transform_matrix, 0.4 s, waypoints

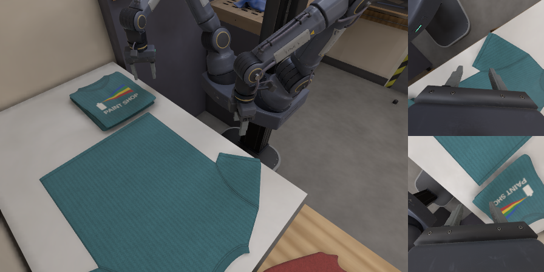R 434 -257 192, 0 0 -100, 78 -62 0, 62. L 368 183 170, 0 0 -100, 59 80 0, 61. Base. Camera 867 484 756, -48 -45 -75, -69 73 0
right matrix: 0.624 0.782 0.001 0.434 0.782 -0.624 -0.001 -0.257 0.000 0.001 -1.000 0.192; gripper: 0.062
left matrix: -0.804 0.595 -0.004 0.368 0.595 0.804 -0.001 0.183 0.003 -0.004 -1.000 0.170; gripper: 0.061
base: 0.000 0.000 0.000

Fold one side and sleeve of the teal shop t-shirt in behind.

right matrix: 0.385 0.923 -0.004 0.457 0.923 -0.385 -0.002 -0.250 -0.003 -0.002 -1.000 0.140; gripper: 0.051
left matrix: -0.692 0.722 -0.002 0.366 0.722 0.692 0.001 0.217 0.002 -0.001 -1.000 0.126; gripper: 0.051
